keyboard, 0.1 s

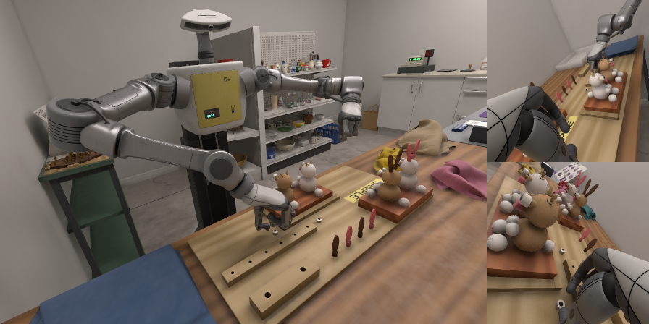R 47 408 489, 7 100 0, 100 -7 -4, 12, tips 16 31 122, 18 71 124, 7 47 80, -11 43 71. L 337 296 810, -21 97 -15, 18 18 97, 9, tips 17 -33 122, 18 -69 124, 7 -47 80, -11 -43 71. Base. Camera 441, -4 39 92, 100 9 0

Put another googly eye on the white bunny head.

R> f3 L> x1
